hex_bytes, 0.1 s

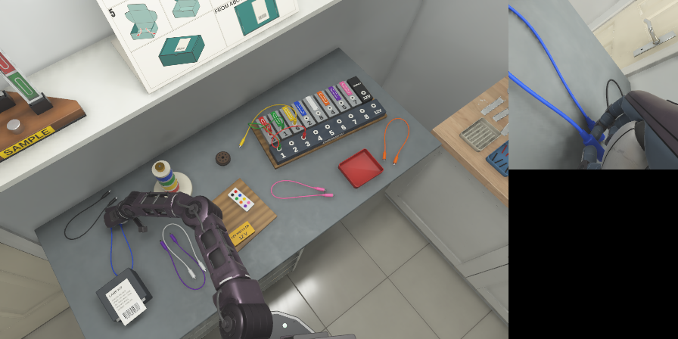R -488 1240 381, -10 97 23, -94 -2 -34, 2, tips 15 28 90, 16 48 91, 6 37 56, -8 35 50, -18 34 45. Base. Camera 1261, -2 91 42, 100 2 0

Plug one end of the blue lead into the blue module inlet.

7C483A6CC7A87FF8CEFE58028137FE8037EF7FE8008008008008007F3800800800800800800
